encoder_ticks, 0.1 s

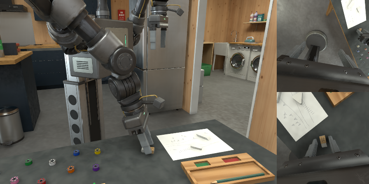R joints -53 129 18 125 -28 -16 130, 467 -386 822, 33 9 -94, 27 -96 0, 38. L joints 151 -11 -116 99 -36 52 -148, 380 -75 1108, 0 0 -100, 0 -100 0, 110. Torso joints 653. Camera 668 -874 1161, -41 86 -29, 90 43 -1
1440,3516,2255,3467,1727,1867,3525,38,3769,1926,723,3178,1640,2644,367,110,653

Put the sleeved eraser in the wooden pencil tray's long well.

1440,3516,2255,3468,1727,1865,3526,13,3769,1926,723,3178,1640,2644,367,110,653
